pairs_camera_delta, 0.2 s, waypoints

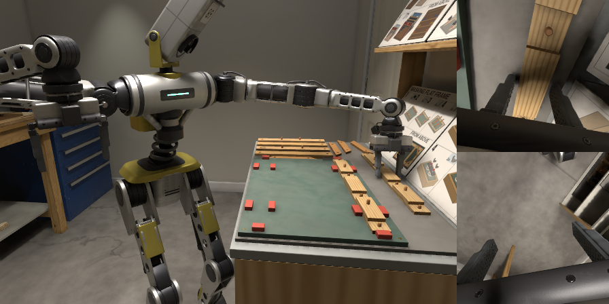R -315 15 629, 2 96 29, 80 -19 57, 110. L 512 68 978, 0 99 15, 99 2 -14, 50. Base. Camera 1234, -2 -96 -29

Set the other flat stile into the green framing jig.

L: grip=-40 | base forward=+0 left=+0 turn_left=+0.0
